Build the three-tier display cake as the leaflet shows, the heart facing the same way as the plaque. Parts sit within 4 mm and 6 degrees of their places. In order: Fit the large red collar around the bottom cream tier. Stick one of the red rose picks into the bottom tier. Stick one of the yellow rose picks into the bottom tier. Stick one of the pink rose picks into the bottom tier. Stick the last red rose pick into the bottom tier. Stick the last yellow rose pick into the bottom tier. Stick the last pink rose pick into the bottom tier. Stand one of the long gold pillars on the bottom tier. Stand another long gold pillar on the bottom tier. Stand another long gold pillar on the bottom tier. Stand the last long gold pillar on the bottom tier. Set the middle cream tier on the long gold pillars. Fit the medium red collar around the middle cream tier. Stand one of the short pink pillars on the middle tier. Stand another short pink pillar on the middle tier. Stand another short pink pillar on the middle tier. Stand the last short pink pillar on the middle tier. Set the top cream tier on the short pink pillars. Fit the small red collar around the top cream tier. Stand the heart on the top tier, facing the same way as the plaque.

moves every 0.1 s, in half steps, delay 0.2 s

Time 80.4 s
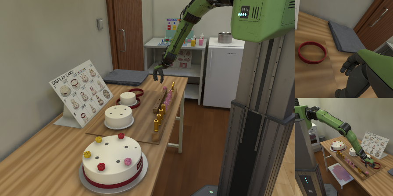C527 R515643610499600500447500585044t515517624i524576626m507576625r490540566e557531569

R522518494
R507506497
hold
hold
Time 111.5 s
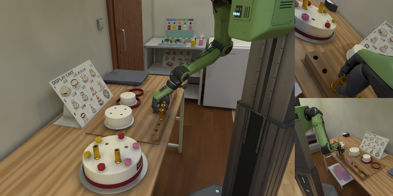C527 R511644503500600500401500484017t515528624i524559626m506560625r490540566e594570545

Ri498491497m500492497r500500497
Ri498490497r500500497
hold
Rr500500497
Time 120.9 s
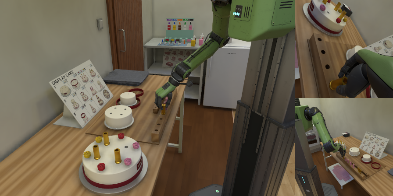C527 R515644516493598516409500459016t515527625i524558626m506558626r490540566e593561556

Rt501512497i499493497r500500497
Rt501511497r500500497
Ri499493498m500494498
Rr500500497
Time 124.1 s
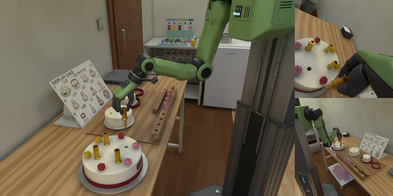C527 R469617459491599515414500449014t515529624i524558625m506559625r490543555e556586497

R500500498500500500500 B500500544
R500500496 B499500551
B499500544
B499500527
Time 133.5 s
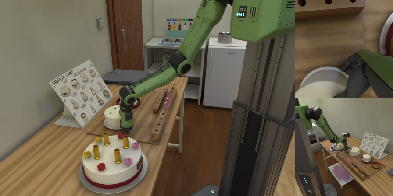C527 R462657500456558569529582450061t515504624i523580625m506581625r490541561e533579500

Rt502524498i500492499m500489497
Rt502525498i499492499m499488497
Rt502526498i499492499m499487497r500500499
Rt502527497m499486496
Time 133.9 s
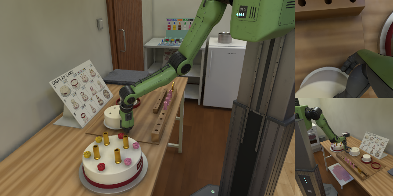C527 R462657500456558569529582450060t515505624i524580625m507581625r490542559e533579500

Rt503529497i499492499
hold
Rt503531496i500491499m500484496r500501499
hold
Rt503533496i500489499
Rt503534495i499489499m499483495r500500499
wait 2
R496480498500510500500
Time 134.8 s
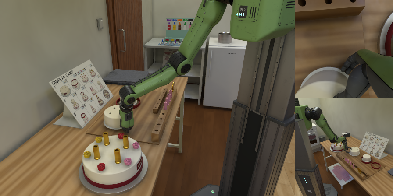C527 R462657500456558569529582450059t515505624i523579625m506581626r490543557e533579500

R491458493500520500500
R484434484500528502500t502533495i499486498m500483496
R484418480502532502500
R489408478502536500500
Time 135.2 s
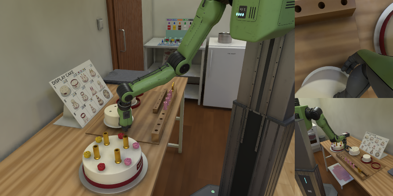C527 R461652499463558573524582447059t515508624i523581626m506583626r490543556e532578500

R491406479502536500500
R494410481502534500500
R498416484502530500500
R500432488502522500500
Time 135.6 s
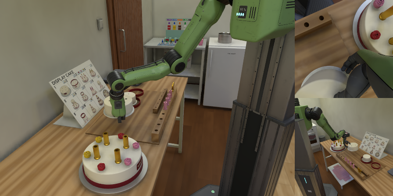C527 R459634493482558580510582443059t514509625i523582626m506584626r490543556e527576497

R501448494502516500500
R502470500
hold
hold
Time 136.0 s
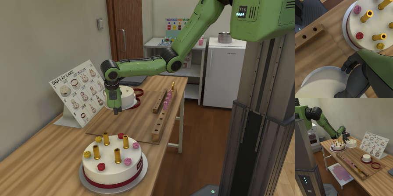C527 R459622489495557582501582443059t514509625i523582626m506584626r490543556e522573494

hold
R503496508502500500500
B500500501
B500500508
B500500521
R502496502 B500500537
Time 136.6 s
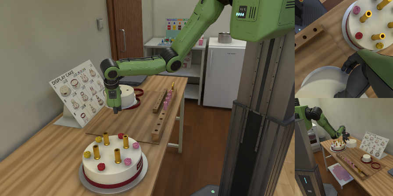C527 R459621489495557582501582443059t514509625i523582626m506584626r490543556e522573494

B500500550
B500500561
R501496504 B500500568
B501500572
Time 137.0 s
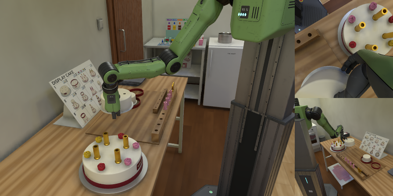C527 R457621475487557581506582443059t514509625i523582626m506584626r490543556e520573486

B501500573
B500500571
B500500567
B500500557
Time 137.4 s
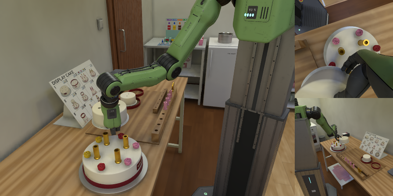C527 R458621443471557576518582445059t514509625i523582626m506584626r490543556e517573467

B500500545
R517494485505500503500 B500500531
R506500487 B500500516
R492504501
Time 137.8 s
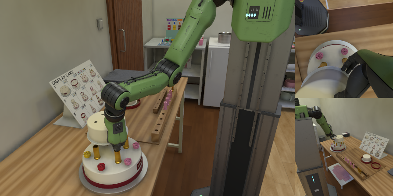C527 R464621420458558570527581449059t514509625i523582626m506584626r490543556e519574453

hold
hold
R501494506
hold
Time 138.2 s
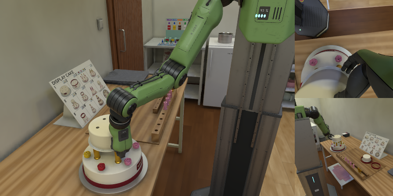C527 R466621414456557569529582451059t514509625i523582626m506584626r490543556e519573449

hold
hold
hold
hold
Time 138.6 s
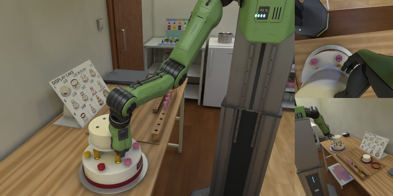C527 R467621414456557569529582451059t514509625i523582626m506584626r490543556e519573449

R503498500502500501500
R508500499502502501500
R506502505
R500502510503502502500
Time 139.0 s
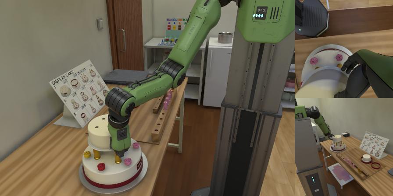C527 R466622414456557569529582450059t514509625i523582626m506584626r490543556e519573449

hold
hold
R501496506
hold
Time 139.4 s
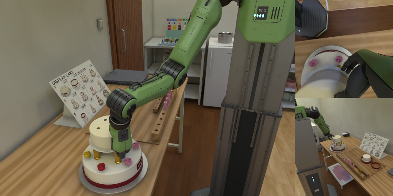C527 R467623414457558570528582450059t514509625i523582626m506584626r490543556e519573449

R498500509
R497504510
R497506510
R498504509
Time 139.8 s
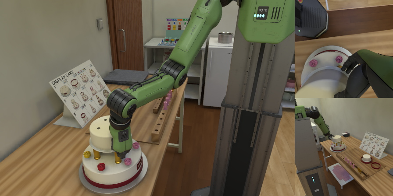C527 R467623414457557570528582450059t514509625i523582626m506584626r490543556e519573449

R498504506
R499506504
R499506504
R499504504
